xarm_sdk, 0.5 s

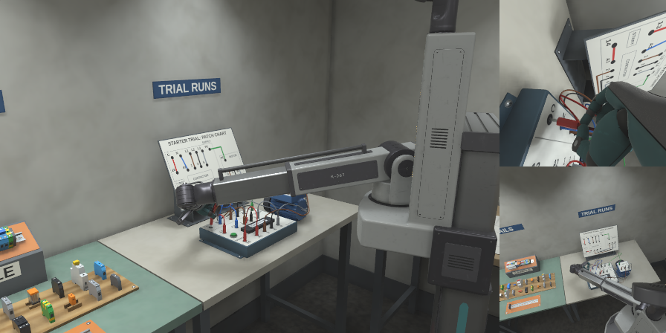R 683 105 90, -44 -58 -68, 74 -67 9, 0, tips 18 41 103, 20 53 103, 7 33 76, -8 29 68, -17 31 61. Base. Camera -53 1344 667, 41 -87 -26, -91 -42 -1
arm.set_servo_cartesian([682.9, 104.9, 90.0, 172.2, 46.4, 42.1])
arm.set_gripper_position(0)
arm.move_thumb(17.7, 40.7, 102.7)
arm.move_index(19.9, 52.7, 103.2)
arm.move_middle(6.9, 32.8, 76.0)
arm.move_ring(-7.9, 29.1, 68.3)
arm.move_little(-17.5, 30.9, 60.9)
base.move(0.0, 0.0, 0.0)

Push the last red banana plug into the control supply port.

arm.set_servo_cartesian([682.5, 104.3, 79.1, 172.5, 45.0, 42.3])
arm.move_thumb(18.6, 45.9, 100.5)
arm.move_index(20.9, 46.7, 98.2)
arm.move_middle(7.0, 32.8, 70.3)
arm.move_ring(-7.7, 29.0, 63.0)
arm.move_little(-16.4, 30.9, 57.7)
